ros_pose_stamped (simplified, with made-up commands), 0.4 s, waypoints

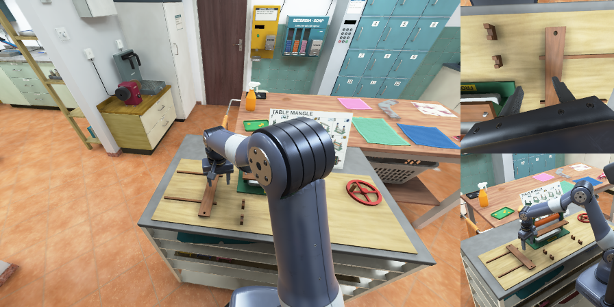R 474 272 105, 2 0 -100, -27 96 -1, 61. Base. Camera 25 166 662, 75 10 -66, 14 -99 0
pose: {position: {x: 0.4742, y: 0.2724, z: 0.1047}, orientation: {x: -0.134, y: 0.991, z: -0.002, w: 0.011}}
gripper: {position: 0.0613}
base: {forward: 0.0000, left: 0.0000, turn_left: 0.000}

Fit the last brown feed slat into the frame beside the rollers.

pose: {position: {x: 0.5003, y: 0.3184, z: 0.0847}, orientation: {x: -0.009, y: 1.000, z: 0.002, w: 0.004}}
base: {forward: 0.0000, left: -0.0001, turn_left: 0.000}
